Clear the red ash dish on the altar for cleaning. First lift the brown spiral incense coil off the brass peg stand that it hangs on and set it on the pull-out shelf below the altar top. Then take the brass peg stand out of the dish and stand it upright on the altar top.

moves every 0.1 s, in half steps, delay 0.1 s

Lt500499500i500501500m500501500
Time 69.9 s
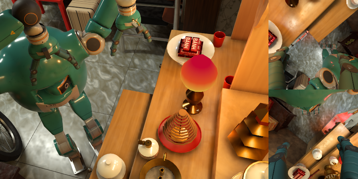C552 R423656392501600500587499549126t500425646i512574647m488574647e362624358 L487663429501600500413501451126t500575645i512426647m488426647e485630499

L503502492499500498500t500491500i500509500m500509500e507502495
L511502480495498493500t500488500i500512500m500512500e516506487
L520506459491498489500t500489500i500511500m500511500e514502481
L529508440485496485500t500492500i500511500m500511500e515498472
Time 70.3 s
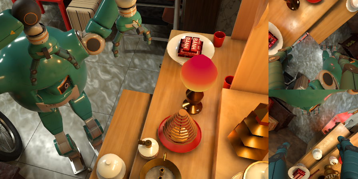C552 R423656392501600500587499549126t500425646i512574647m488574647e362624358 L488663426504600498413502450112t500565646i512436647m488436647e486631498

L537510426483494479500t500493500i500511500m500511500e514498466
L542512418479494476500t500494500i500511500m500511500e518500460
L544514413479496476500t500494500i500510500m500510500e524506458
L544512413477496475500t500494500i500504500m500504500e521506457
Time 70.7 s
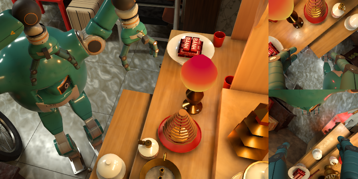C552 R423656392501600500587499549126t500425646i512574647m488574647e362624358 L497665409520597485416509446091t500557646i512449647m488449647e489630490

L544514413477494475500t500493500i500504500m500504500e515504457
L544512413479494474500t500499500i500501500m500501500e510500455
L544512413479494474500t500493500i500509499m500509499e509500453
L543514411477494475500t500499500i500501500m500501500e508502451
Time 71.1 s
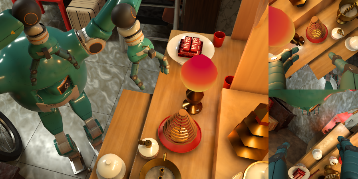C552 R423656392501600500587499549126t500425646i512574647m488574647e362624358 L507668389538588472421516441081t500551646i512453647m488453647e492631480

L542514418479496476500t500498500i500501500m500501500e511508452
L538512424480496478500t500498499i500497500m500497500e512512452
L529508440484496483500e512514461
L520506459488498488500i500499500m500499500e508510473
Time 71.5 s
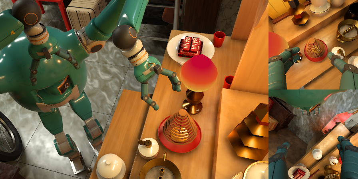C552 R423656392501600500587499549126t500425646i512574647m488574647e362624358 L515670373552577463425520436076t500548646i512455647m488455647e494632469

L511504478
L503500492
hold
L500500500
Lt500499500i500501500m500501500
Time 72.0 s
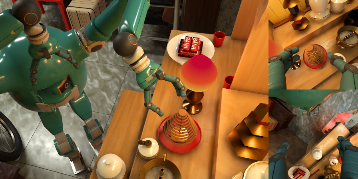C552 R423656392501600500587499550126t500425646i512574647m488574647e362624358 L518671367556572460427520435075t500546645i512454647m488454647e495633465

L506504500t500490500i500509500m500509500
L514510497t500488500i500512500m500512500
L524518490499498498500t500488500i500512500m500512500
L533526486t500499500i500501500m500501500
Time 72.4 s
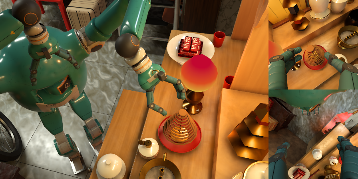C552 R423656392501600500587499550126t500425646i512574647m488574647e362624358 L519672367556572460427520435061t500539645i512461647m488461647e496633465

L531526487t500490499i500508499m500508499
L524522490t500496500i500504500m500504500
L518518491t500496500i500505500m500505500
L513514490t500492499i500506499m500506499e510512494
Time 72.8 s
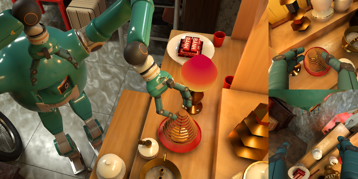C552 R423656392501600500587499549126t500425646i512574647m488574647e362624358 L526678364557572460428521434044t500530645i512469646m488469646e497635462

L508510494t500481495i500515497m500515497
Lt500495499i500505499m500505499
Lt500507502i500496501m500496501
Lt500513503
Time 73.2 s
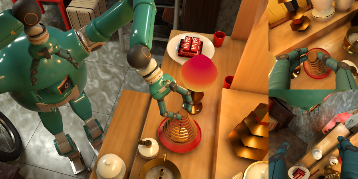C552 R423656392501600500587499550126t500425646i512574647m488574647e362623358 L528679363557572460428521434023t500519643i512479645m488478645e498637461

hold
Lt500491500i500509500m500509500
Lt500488500i500511500m500511500
Lt500488500i500512500m500512500
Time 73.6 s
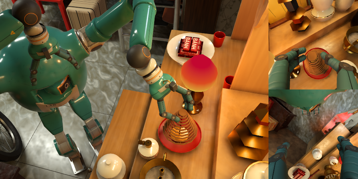C552 R423656392501600500587499549126t500425646i512574647m488574647e362623358 L528679363557572460428521434033t500525646i512476646m488476646e498637461

Lt500498500i500501500m500501500
Lt500496498i500501499m500503498
Lt500493496i500502498m500506497
L499494498t500492496i500504498m500508497
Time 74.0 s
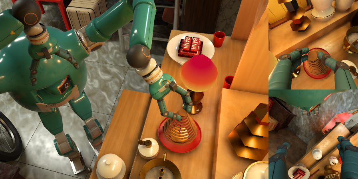C552 R423656392501600500587499549126t500425646i512574647m488574647e362623358 L528679363557572460428521434023t500520645i512482646m488479646e498637461

L499482498t500492498i500505499m500509498
L500464500m500510498
L500446500
L500428500498500501500t500497499i500499501m500508498
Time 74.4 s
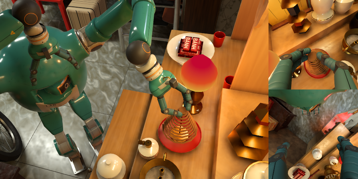C552 R423656392501600500587499549126t500425646i512574647m488574647e362623358 L528675363557572460428521434018t500517644i512486645m488479647e497636461

L500412500t500499499i500497501m500507498e484486493
L500406500e488492486
L500412500m500506498e486492482
L502428499t500496499e485492480
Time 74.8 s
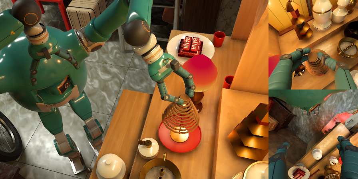C552 R423656392501600500587499549126t500425646i512574647m488574647e362624358 L528655363557572459428520434020t500519645i512484645m488480647e494633460

L500450500i500501500e495500483
L500474500t500494499m500506499e504508488
L502490499t500496499m500505499
hold
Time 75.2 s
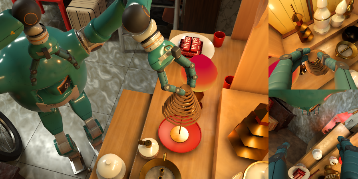C552 R423656392501600500587499550126t500425646i512574647m488574647e362624358 L528646363556572460428520434019t500518645i512485645m488479647e493633456

Li500499500m500507498
L498500501t500497499
L492500506500502500500
L477500512500504500500
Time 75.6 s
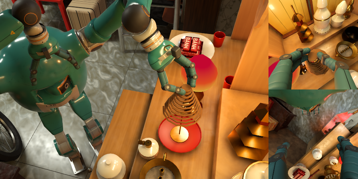C552 R423656392501600500587499550126t500425646i512574647m488574647e362624358 L527645363557572459428520434019t500518645i512484645m488479647e493633456

L455502523500506500500
L430502535500508500500
L414502544500508500500
L405504548501508502500i500501500
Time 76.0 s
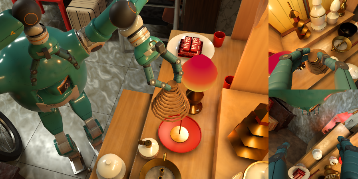C552 R423656392501600500587499550126t500425646i512574647m488574647e362624358 L518646368555571457425520437020t500518645i512484645m488480647e494632462

L403508549503510501500t500496499i500502500m500508498e505500533
L403514549503510501500t500494498m500509497e505502528
L407526547501512502500t500493498i500503499
L411540546501512502500t500492498i500503499m500510497
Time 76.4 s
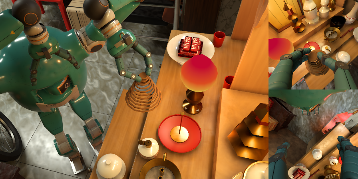C552 R423656392501600500587499550126t500425646i512574647m488574647e362624358 L494648379552571453420520443019t500518645i512486645m488480647e495632470

L424558540501514502500t500491497i500503499m500511496
L443580530501516502500
L468598517503516501500t500491497i500503499m500513496
L490606506503514501500e529534507
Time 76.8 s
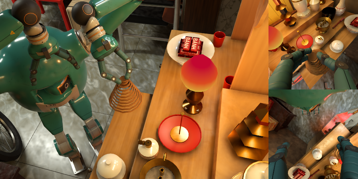C552 R423656392501600500587499549126t500425646i512574647m488574647e362624358 L479663387546571447414520453016t500517645i512489644m488480647e497634476

L498604501501510502500e529536503
L502598499501508502500t500493498i500499501m500512497
L503586501500506500500t500494498i500498501m500511496
L503574501t500495499i500497501m500510497
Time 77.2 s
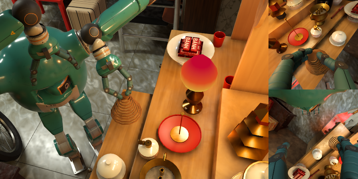C552 R423656392501600500587499549126t500425646i512574647m488574647e362624358 L479685387542572444411520459016t500517645i512490644m488480647e502641477

L502560499t500497499i500496501m500509497
L502544499
L500530500
L500524500m500508498
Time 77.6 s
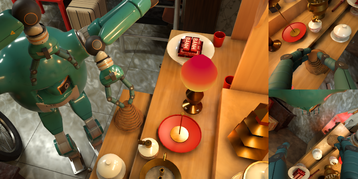C552 R423656392501600500587499549126t500425646i512574647m488574647e362624358 L479697387542572444411520460018t500519646i512486645m488480647e504643476

L500516500
hold
L501504502501500502500t500495499i500501500
Lt500494498i500502500m500509497
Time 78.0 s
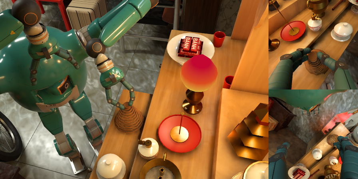C552 R423656392501600500587499550126t500425646i512574647m488574647e362624358 L479699387542571444411520460019t500519646i512486645m488480647e504643475

Lt500492498m500510497
Lt500496499i500501500m500505499
Lt500501500i500499500m500500501
Lt500502500i500497500m500499500
Lt500503500i500495500m500498500
L500502500t500504500i500494500m500497499
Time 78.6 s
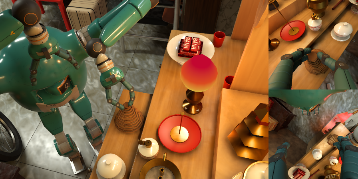C552 R423656392501600500587499550126t500425646i512574647m488574647e362624358 L479699387541572444411520460019t500519646i512487645m488479648e504643475

Lt500508500i500490501m500492500
Lt500511499i500488501m500490499
Lt500508500i500490501m500494500
Lt500504500m500498500
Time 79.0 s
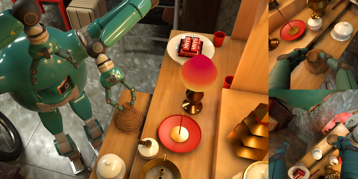C552 R423656392501600500587499549126t500425646i512574647m488574647e362624358 L479700387541572444411520460036t500528646i512477646m488472647e504643475

Li500497500
L500492500i500498500
L500476500t500499500
L502452499499494503500
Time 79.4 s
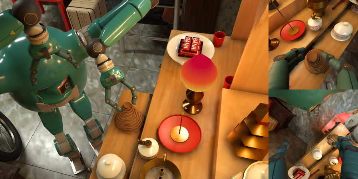C552 R423656392501600500587499549126t500425646i512574647m488574647e362624358 L479700387541572444411520460044t500532646i512471646m488470647e504643475

L502430499499484507500
L514422492499474509500e485480491
L535424479500470511500
L561442469499468513500
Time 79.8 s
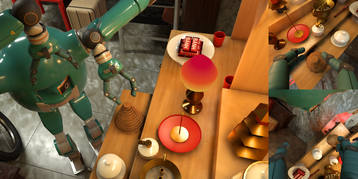C552 R423656392501600500587499549126t500425646i512574647m488574647e362624358 L481685387544573448415515450044t500531646i512470646m488470647e502640475

L583464459496470512500
L594482455498472512500
L597488451498474510500
L595490452498474510500
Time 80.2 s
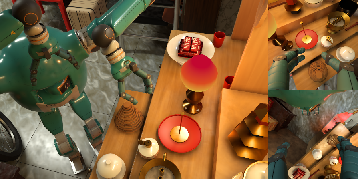C552 R423656392501600500587499549126t500425646i512574647m488574647e362624358 L497677379547578458427507432044t500531646i512470646m488470647e501639471

L590492456498474510500e498500460
L572494466499478507500
L551496477498486505500
L527498487498492501500
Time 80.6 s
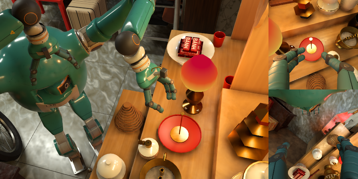C552 R423656392501600500587499550126t500425646i512574647m488574647e362623358 L516675370548581466441501419044t500531646i512470646m488470647e500638463

L511498495
L502500499
hold
hold
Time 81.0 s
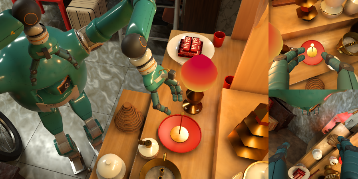C552 R423656392501600500587499550126t500425646i512574647m488574647e362624358 L520675368549581467444501417044t500531646i512470646m488470647e499638461

L505510496t500494500i500505500m500506500
L511522491
L520534485t500494500m500506500
L524538484t500496500i500505500m500505500
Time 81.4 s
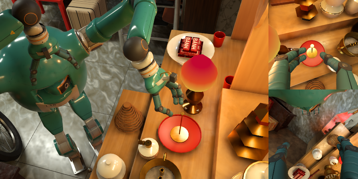C552 R423656392501600500587499549126t500425646i512574647m488574647e362623358 L522678367549581467444501417035t500526646i512474646m488474647e500639460

L522534485498500501500t500496499i500502500m500503499
L517528489t500499500i500503500m500502500
L513522490
L510518494i500501500
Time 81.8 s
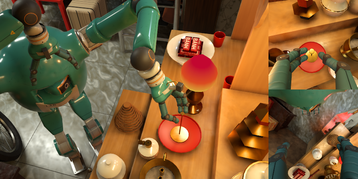C552 R423656392501600500587499549126t500425646i512574647m488574647e362623358 L526684364548581467444500417028t500522645i512477646m488478646e501640458

L505510496500502500500
hold
hold
Lt500495500i500504500m500505500
Lm500506500
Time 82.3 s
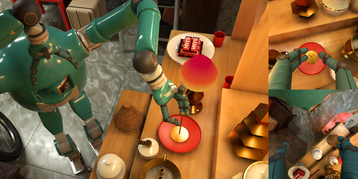C552 R423656392501600500587499550126t500425646i512574647m488574647e362623358 L527687363548581467443500418028t500523646i512478646m488478647e501641457

Lt500495500i500504500m500506500
Lt500495500i500505500m500506500
Lt500495500m500506500
Lt500495500i500505500m500506500
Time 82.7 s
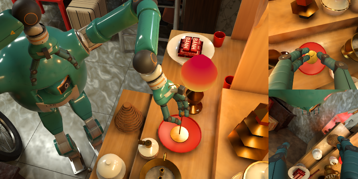C552 R423656392501600500587499550126t500425646i512574647m488574647e362623358 L527687363548581467443500418017t500517646i512482646m488484647e501641457

Lt500495500i500505500m500506500
Lt500495500i500505500m500506500
Lt500495500i500505500m500506500
Lt500495500i500505500
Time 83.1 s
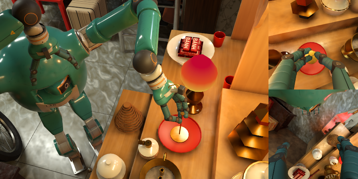C552 R423656392501600500587499550126t500425646i512574647m488574647e362624358 L527687363548581467443500418006t500512646i512487646m488490647e501641457

L500498500t500495500i500505500m500503499
L500490500t500497500i500505500
L498478501t500497498i500501499m500504498
L492464506t500493496i500504498m500509497
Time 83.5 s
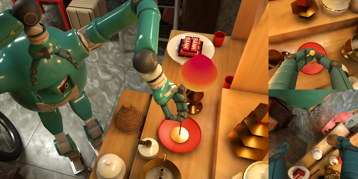C552 R423656392501600500587499550126t500425646i512574647m488574647e362624358 L527686363548581467443500418000t500507646i512493647m488494647e501641458

L486458508t500488494i500507496m500512495
L486464508t500488494
L490474506500498500500i500508497m500512495e499498503
L495486504
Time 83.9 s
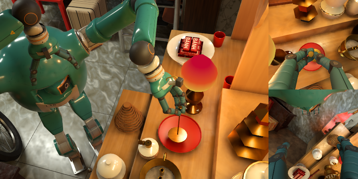C552 R423656392501600500587499549126t500425646i512574647m488574647e362623358 L525679364548581466443500418000t500505645i512494646m488495647e499639459

hold
Lt500491495
Li500507497
L498500501t500492496i500506497m500505497
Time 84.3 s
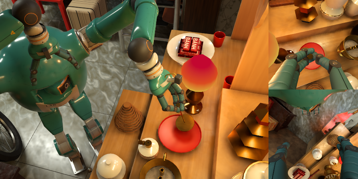C552 R423656392501600500587499550126t500425646i512574647m488574647e362623358 L524677365548581467444500417000t500503644i512496646m488499646e499639459

L494500511
L487500525499500503500
L477498544496500506500t500491496i500507497m500507496
L469496561495500509500t500491495
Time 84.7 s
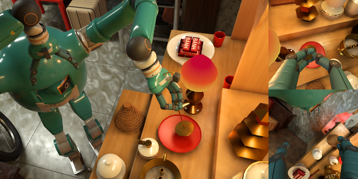C552 R423656392501600500587499550126t500425646i512574647m488574647e362623358 L523677367548581467444500417000t500502644i512496645m488499646e500639461

L464498580496500510500m500509496
L463498593496500512500
L474498604495500515500t500491496m500507497
L488498607494500518500t500492496
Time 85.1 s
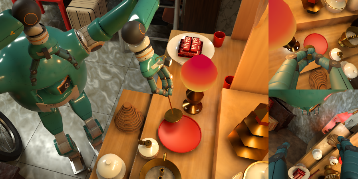C552 R423656392501600500587499549126t500425646i512574647m488574647e362624358 L515676384542583463444491417000t500502644i512496646m488499646e505645477

L511500606494500518500i500506497
L532502604494500518500t500491495i500507497m500509496
L549502597495500515500
L556504589497500514500
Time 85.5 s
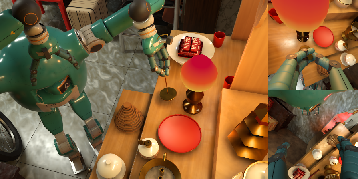C552 R423656392501600500587499549126t500425646i512574647m488574647e362624358 L515676404532585459445481418000t500502644i512496646m488499646e511663495

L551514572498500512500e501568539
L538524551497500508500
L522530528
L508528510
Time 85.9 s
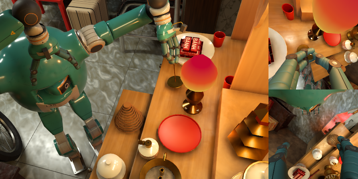C552 R423656392501600500587499549126t500425646i512574647m488574647e362624358 L526680423523586455448472419000t500502644i512496645m488499646e512680504

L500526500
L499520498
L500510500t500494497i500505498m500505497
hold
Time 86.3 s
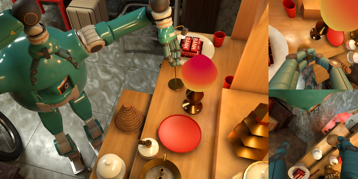C552 R423656392501600500587499550126t500425646i512574647m488574647e362624358 L527685424523586455448472419000t500502644i512496645m488499646e512684506

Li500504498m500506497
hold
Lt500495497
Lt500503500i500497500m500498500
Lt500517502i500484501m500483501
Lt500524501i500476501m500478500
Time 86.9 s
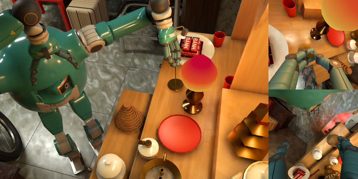C552 R423656392501600500587499550126t500425646i512574647m488574647e362624358 L527685424523586455448472419000t500503644i512495645m488498646e512685506

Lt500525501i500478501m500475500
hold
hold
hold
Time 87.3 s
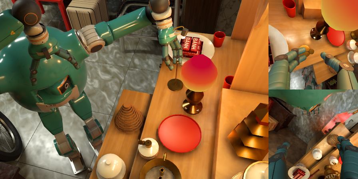C552 R423656392501600500587499549126t500425646i512574647m488574647e362624358 L527685424523586455448473419039t500529645i512472647m488474646e512685506

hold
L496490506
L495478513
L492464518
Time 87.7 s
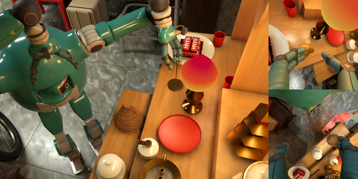C552 R423656392501600500587499549126t500425646i512574647m488574647e362624358 L527684425523586455448472419044t500531645i512470647m488470646e512684506

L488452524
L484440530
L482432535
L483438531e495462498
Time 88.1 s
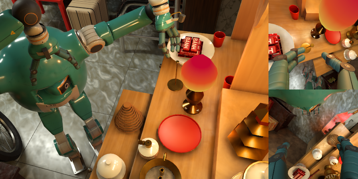C552 R423656392501600500587499549126t500425646i512574647m488574647e362624358 L524672431523586455448472419044t500531645i512470647m488470646e512681504

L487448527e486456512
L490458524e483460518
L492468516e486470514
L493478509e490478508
